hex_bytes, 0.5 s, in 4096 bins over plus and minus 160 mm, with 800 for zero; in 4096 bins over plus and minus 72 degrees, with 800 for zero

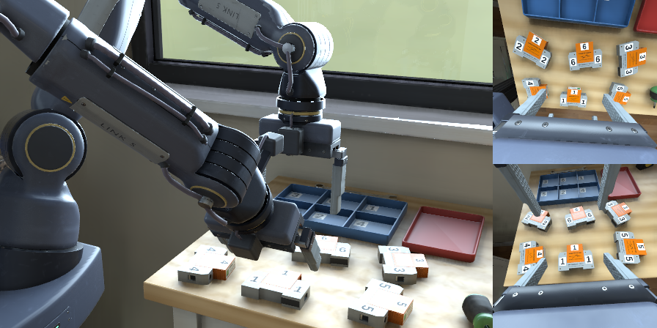R 34 380 732, 28 76 59, 90 0 -43, 110. L 73 338 821, -2 100 -8, 90 -1 -43, 110. Camera 458, 0 33 95, 100 1 0

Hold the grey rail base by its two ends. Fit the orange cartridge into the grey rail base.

8777FA6CA80080080000080080080080080080000D
